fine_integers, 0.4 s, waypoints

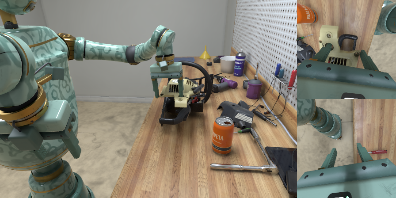R 352 -286 232, -5 34 -94, 98 18 1, 61. L 524 143 175, 8 -3 -100, -98 16 -9, 85. Camera 606 -553 475, -21 89 -41, 98 20 -6
35220,-28619,23154,-18343,-21955,-3289,6051,52350,14333,17503,-20026,23613,-1207,8543

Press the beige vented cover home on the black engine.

35186,-28631,23158,-18362,-21952,-3260,6051,52565,27349,17522,-19932,23395,-904,7002
